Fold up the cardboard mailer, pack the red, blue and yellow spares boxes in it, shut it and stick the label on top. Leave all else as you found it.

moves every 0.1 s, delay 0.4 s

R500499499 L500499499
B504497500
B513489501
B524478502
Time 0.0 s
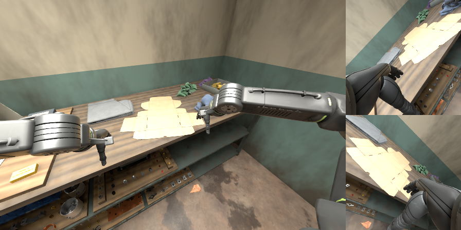C536 R531585351499600500477500597081t513490603i518589604m503590605r489590602l476588586e605539295 L440585315500600500523500403081t513510603i518411604m503410605r489410602l476412586e382527252 E487536

B533469503
B539465504
L502500501 B540464504
B536468503
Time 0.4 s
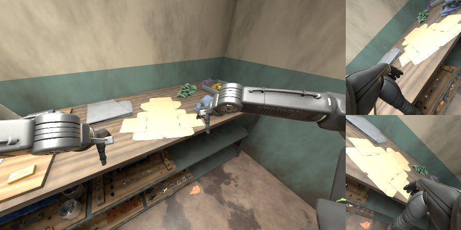C536 R531584352500600500477500597081t513490603i518589604m503590605r489590602l476588586e605539295 L440585316500600500523500403081t513510603i518411604m503410605r489410602l476412586e382527253 E487536

B527475502
B516486501
hold
hold
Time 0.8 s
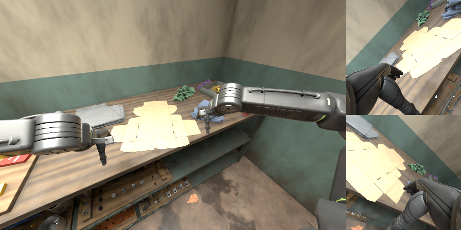C537 R530585351499600499477500597081t513490603i518589604m503590605r489590602l476588586e603539292 L439585315500600499523499403081t513510603i518411604m503410605r489410602l476412586e380526249 E487536

hold
hold
hold
hold
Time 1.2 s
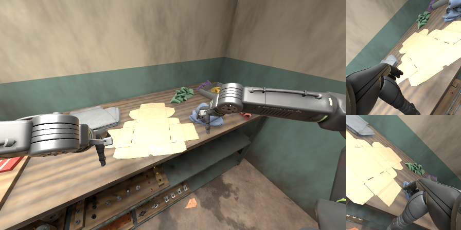C537 R530585350499600500477500597081t513490603i518589604m503590605r489590602l476588586e604538294 L439585315500600500523500403081t513510603i518411604m503410605r489410602l476412586e381526251 E487536

hold
hold
R495503512504499501500 L493503518505500500500
R490506527508498503500 L487506538509500501500
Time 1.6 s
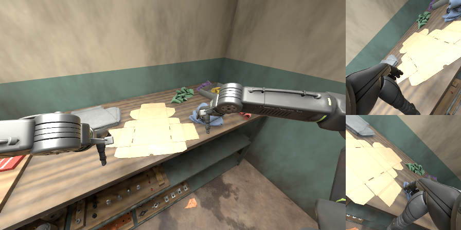C536 R531585351499600500477500597081t513490603i518589604m503590605r489590602l476588586e605539295 L439585315500600500523500403081t513510603i518411604m503410605r489410602l476412586e381527252 E487536

R486509538511497504500 L482509552512500501500
R485510540512496504500 L479510557514500501500e502513515
R485510540513496504500 L479510556515500501500e503514516
R486509539513496505500 L479509556515500501500e504515517
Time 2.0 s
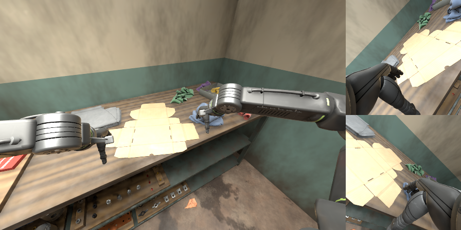C536 R530585353499600502477498597081t513490603i518589604m503590605r489590602l476588586e604539296 L438586319500600502523502403081t513510603i518411604m503410605r489410602l476412586e381527253 E487536

R486509539513496505500 L480509556515500501500e505517519
R486510540513496505500 L480509557515500501500e507518521
R486510541513496505500 L479510557516500501500e508520522
R485510540513496505500 L479510557516500501500
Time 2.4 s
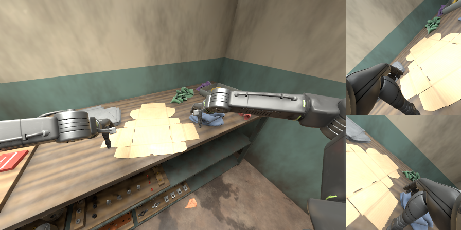C536 R525589367494599515473484595081t513490603i518589604m503590605r489590602l476588586e600540300 L432589338499599517523517404081t513510603i518411604m503410605r489410602l476412586e382531257 E487536

R485510540514497504500 L479510557516500501500
R485511540514497504500e478517518 L480510557515500500500
R486511540513497505500 L480510557515500500500
R486510540513496505500 L480510557515500501500e520531527
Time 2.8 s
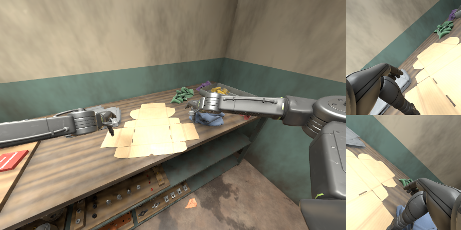C536 R520592382488595528470470590081t513490603i518589604m503590605r489590602l476588586e595544306 L425592358498594533522533408081t513510603i518411604m503410605r489410602l476412586e384537264 E487536

R486510540513496505500 L480509556515500501500e523534527
R486509538513496504500 L481509553515500501500e526535527
R490507527509498503500 L486507537511500501500
hold
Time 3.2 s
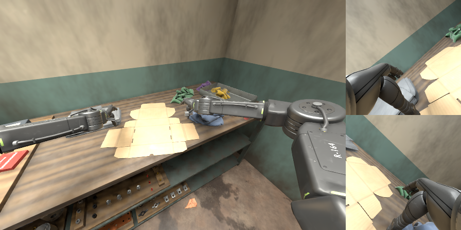C536 R514596396482589541468455584081t513490603i518589604m503590605r489590602l476588586e588549311 L418596379497588548522547415081t513510603i518411604m503410605r489410602l476412586e389546272 E487536

hold
hold
hold
hold
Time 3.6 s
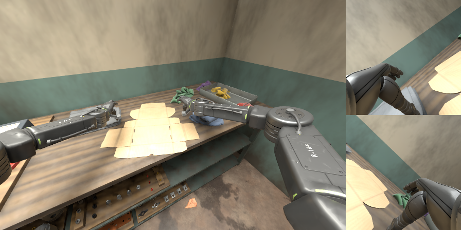C537 R510599408477583550467445576081t513490603i518589604m503590605r489590602l476588586e581557316 L412598395497580560521559422081t513510603i518411604m503410605r489410602l476412586e396555280 E487536

R498513503497500497500 L500512502
R497525506494500494500 L499523504
R496535509492501492500 L499532506
R496536510492501491500 L498533507
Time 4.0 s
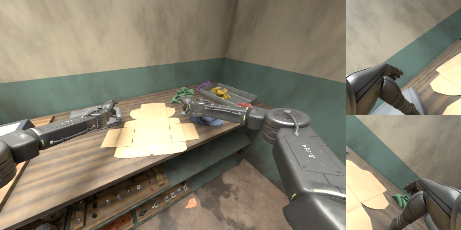C536 R510599408476582551468443576081t513490603i518589604m503590605r489590602l476588586e580559316 L412598396496579561521560423081t513510603i518411604m503410605r489410602l476412586e397557282 E487536

R497525507 L499523504
hold
R500502499499500499500
L501499498
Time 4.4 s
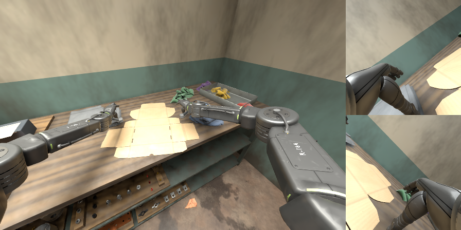C536 R509607411482587546464451580081t513490603i518589604m503590605r489590602l476588586e575559318 L411606398496579561521560423081t513510603i518411604m503410605r489410602l476412586e399562283 E487536

hold
L500500499
hold
hold
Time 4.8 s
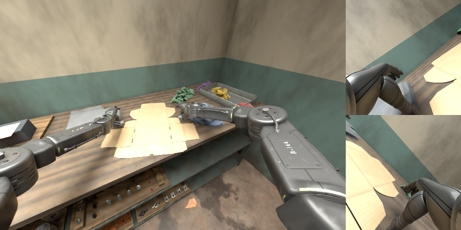C536 R509612412486589543463455581081t513490603i518589604m503590605r489590602l476588586e570559320 L411610399496579561521560423081t513510603i518411604m503410605r489410602l476412586e401567284 E487536

hold
R500498497 L500498498
hold
L501498498
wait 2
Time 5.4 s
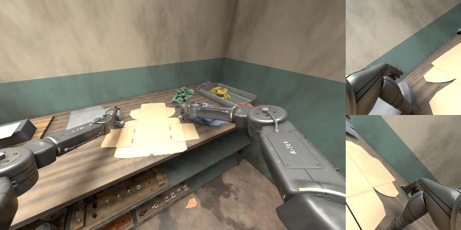C536 R509612412486589542463456581081t513490603i518589604m503590605r489590602l476588586e570559320 L411611399496579561521560423081t513510603i518411604m503410605r489410602l476412586e401567284 E487536

hold
R501500499 L500500498
R501502499 L500502498
R500504499 L500504498
R500505499 L500505499
R500506498e496503501 L500505499
R500506498e495501501 L500505499
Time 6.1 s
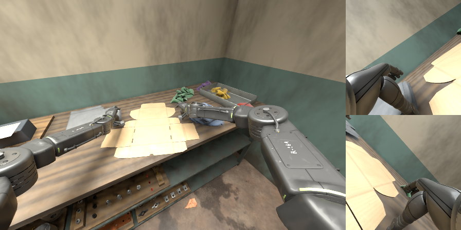C536 R509612412486589542463455581081t513490603i518589604m503590605r489590602l476588586e570559320 L411610399496579561521560423081t513510603i518411604m503410605r489410602l476412586e401567284 E487536

R500506498e496504501 L500505499
R500505499e495504501 L500505499
R500506499 L500506498
R500499499 L500499499
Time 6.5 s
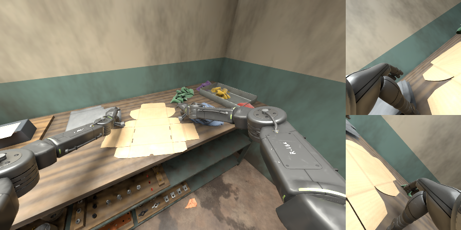C536 R509614412486589542463455581081t513490603i518589604m503590605r489590602l476588586e570560320 L411612399496579561521560423081t513510603i518411604m503410605r489410602l476412586e401568284 E487536

hold
hold
hold
hold
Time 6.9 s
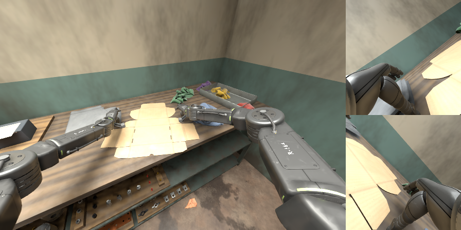C536 R509616412486589542463456581081t513489603i518589604m503590605r489590602l476588586e569561320 L411614399496579561521560423081t513510603i518411604m503410605r489410602l476412586e402570284 E487536

hold
R498500496500495505500 L507501497499505505500
R496500493500491509500 L513502496498509509500
R496501489500495509500 L514502491499509505500
R498501486500502507500 L511502485501506497500t502503499
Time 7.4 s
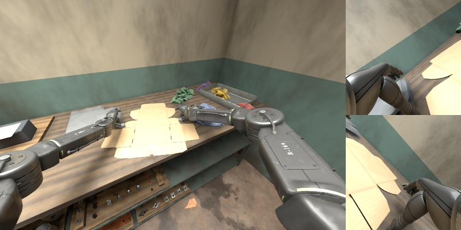C536 R509616412486590542463456581081t513489603i518589604m503590605r489590602l476588586e569561320 L411614399496579561521560423081t513511603i518411604m503410605r489410602l476412586e402570284 E487536

R500501484500506504500 L508502475501504493500t502505499
R501501483500505502500 L506502466501502494500t502506498
R502501483t503497499 L506501459t501508498
R502501483t503496499 L507501455t501509497e472498474
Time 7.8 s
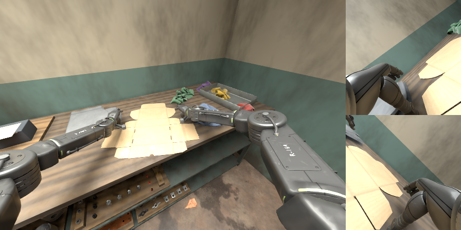C536 R507616410476588541462453579081t511491604i518589604m503590605r489590602l476588586e573564319 L415615397496580560511560421081t511507604i518411604m503410605r489410602l476412586e400569283 E487536

R501501482500499500500t503495499 L508501454t501509497
R500501481500497500500 L509502454t501510497
R498501481500494499500t503494498 L509502454t501510497
R497502480500491499500 L509502454t502509497
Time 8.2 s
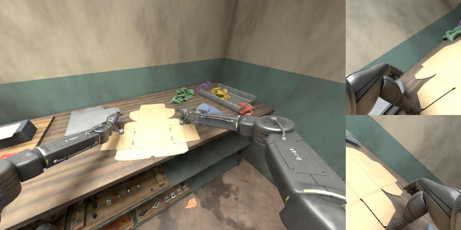C536 R508616404476588542467452581081t511492604i518589604m503590605r489590602l476588586e578567317 L417615386502579561513560421081t512506605i518411604m503410605r489410602l476412586e390570274 E487536

R497502480500491499500t503496499 L509502454500499500500t502509497e483501474
R497501480500493499500 L509502454500498500500t502509497e486501477
R498501480 L509503454500496499500e488501479
R498502480500498500500t504496499 L509503454500494499500t502509497
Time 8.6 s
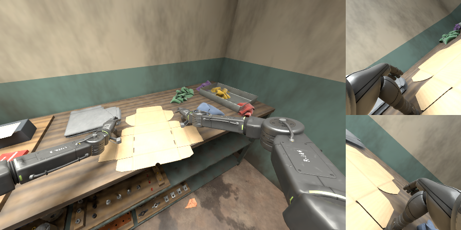C536 R508615399475588541463452580081t512489603i518589604m503590605r489590602l476588586e582566315 L420614371502579561513560421081t512509604i518411604m503410605r489410602l476412586e382568265 E487536

R498502480t504496499 L509503454500492500500
R499502481500499500500t505496499 L508503456500490500500
R499502486 L506503469
R500500493 L502501484
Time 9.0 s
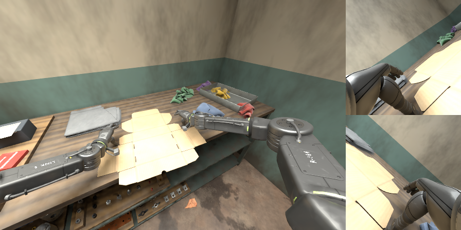C536 R507615392473588539456453577081t511489603i518589604m503590605r489590602l476588586e586565313 L423613356501579561516560422081t512510603i518411604m503410605r489410602l476412586e377568257 E487536

R502493504500500501500t505496499 L494494497
R505482511500500503500 L487483502t501508496e495487493
R509465509501500507500t502499500 L487467499
R512455503501500510500t498502501e514481492 L492457493t499495502
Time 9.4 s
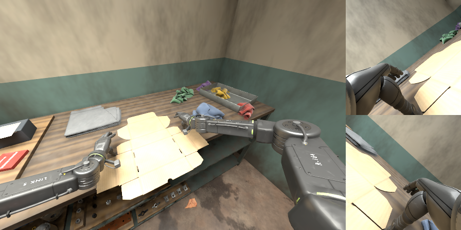C536 R506615387473588539455453576081t512489603i518589604m503590605r489590602l476588586e588566312 L425613344495579561523560423081t513511603i518411604m503410605r489410602l476412586e376569253 E487536

R510464497501500509500t497503501e512486493 L497465492t499492503
R506480497t497503501 Lt499493503
hold
hold
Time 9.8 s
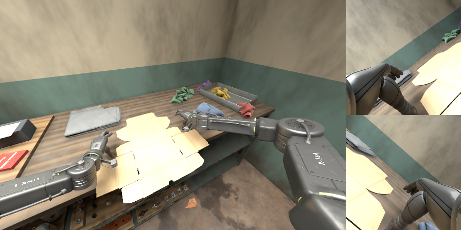C536 R508608389469587539457451576081t516486602i518589604m503590605r489590602l476588586e591562310 L422607343495579561523560423081t514519599i518411604m503410605r489410602l476412586e374564249 E487536

R500499500
hold
R500497499 L501497499
R500492499e499494501 L501492499e501494502
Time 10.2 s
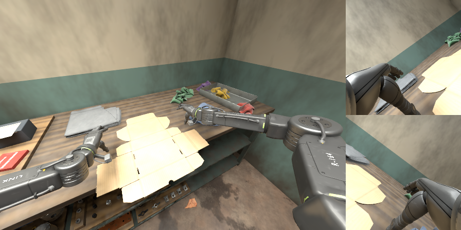C536 R510602389464585539461448576081t513489603i518589604m503590605r489590602l476588586e593560309 L421601341495579561523560423081t513511603i518411604m503410605r489410602l476412586e373563248 E487536

R500485499e499487501 L500485499e501487501
R500476499e499478500 L500477499e500478501
R500472498e499475500 L500472499e500475500
R500470499e499472501 L501470499e500473500
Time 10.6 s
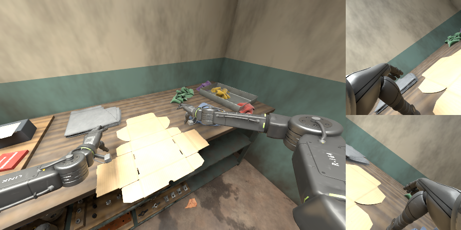C536 R510601389464584539461448576081t513489603i518589604m503590605r489590602l476588586e593559309 L421600341495579561523560424081t513510603i518411604m503410605r489410602l476412586e373563248 E487536

R501470499e499471501 L500469499e501473501
R501471499e499472501 L500472499e501473501
R500472499e499473501 L500472499e501473501
R500472499e499473501 L500472499e501472502
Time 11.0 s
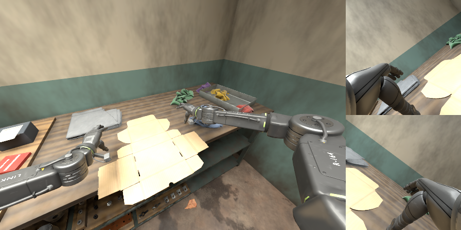C536 R510600389464584539461448576081t513489603i518589604m503590605r489590602l476588586e593559309 L421599341495579561523560424081t513511603i518411604m503410605r489410602l476412586e373562247 E487536

R500475499e499476501 L501475499e501475502
R500474499e499475501 L501474499e501475502
R500474499e499475501 L500474499e501475501
R500476499e499476501 L500476499e501474501
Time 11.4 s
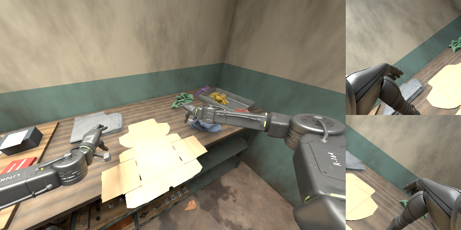C536 R510600389464584539461448576081t513489603i518589604m503590605r489590602l476588586e593559309 L421599341495579561523560424081t513511603i518411604m503410605r489410602l476412586e373562247 E487536

R500482499e498481501 L500483499e501479502
Re497489502 L500491499
hold
L500498499
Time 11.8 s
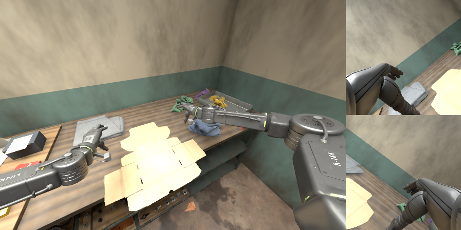C536 R510600389464584539461448576081t513489603i518589604m503590605r489590602l476588586e593559309 L421599341495579561523560424081t513511603i518411604m503410605r489410602l476412586e373562247 E487536

hold
hold
hold
hold
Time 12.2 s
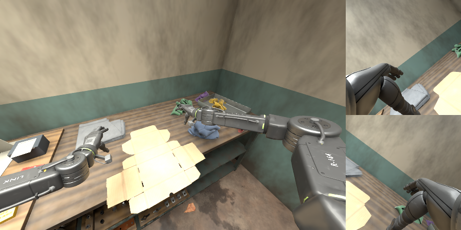C536 R510602389464585539461448576081t513489603i518589604m503590605r489590602l476588586e593561309 L421602341495579561523560423081t513511603i518411604m503410605r489410602l476412586e373563248 E487536

R500500498
R500504496500499498500
R499511492500498495500e499511500
R498520486499497491500e501518498
R498530479497495487500e502526496
R500537472496493483500e502532494
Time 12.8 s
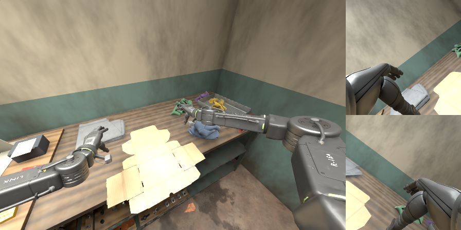C536 R510602389464585539461448576081t513489603i518589604m503590605r489590602l476588586e593561309 L421601341495579561523560424081t513511603i518411604m503410605r489410602l476412586e373563247 E487536

R502543465494489480500e504536490
R505546457493485478500e505539486
R508546450492479477500e506540482
R510543446492475478500e508538478
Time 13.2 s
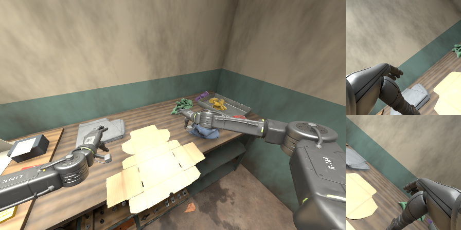C536 R510609384472589536452454575081t513489603i518589604m503590605r489590602l476588586e593565308 L421600341495579561523560424081t513511603i518411604m503410605r489410602l476412586e373563247 E487536

R512538444492471480500e508536476
R513531445492469483500e508532476
R513524448493469487500e508527476
R512517455495471491500e507522478
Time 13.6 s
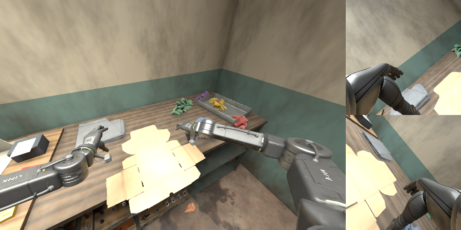C536 R512625370491596526430475567081t513489603i518589604m503590605r489590602l476588586e595578304 L421600341495579561523560424081t513511603i518411604m503410605r489410602l476412586e373563247 E487536

R510512464497476494500e506516482
R507507474498482497500e504511487
R504504484e502506493
R502501492499495499500e500503497
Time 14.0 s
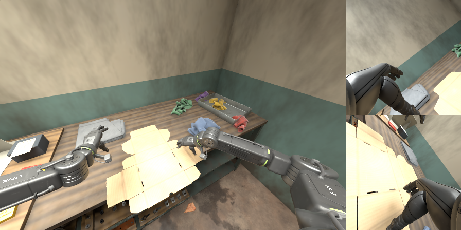C536 R517636351502599516408495539081t513489603i518589604m503590605r489590602l476588586e598589295 L421601341495579561523560423081t513511603i518411604m503410605r489410602l476412586e373563247 E487536

hold
hold
hold
hold
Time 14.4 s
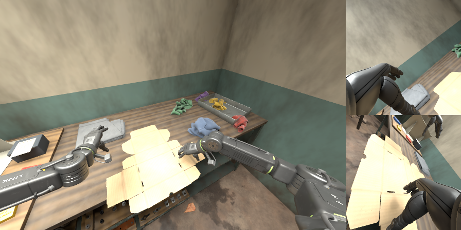C536 R519638343503599515402499520081t513489603i518589604m503590605r489590602l476588586e600593290 L421600341495579561523560424081t513511603i518411604m503410605r489410602l476412586e373563248 E487536

hold
R500500500
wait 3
L500502499498496494500
L499504500495492488500
L499506500493490483500
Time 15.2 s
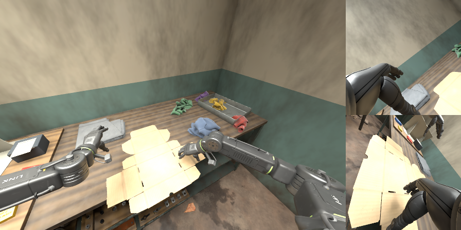C536 R519639343503599515402500519081t513489603i518589604m503590605r489590602l476588586e600593290 L421601341495579561523560424081t513511603i518411604m503410605r489410602l476412586e373563248 E487536

L499506500492489481500
L499507500492489481500
L498507500492489481500
L498508500492490480500e501499503
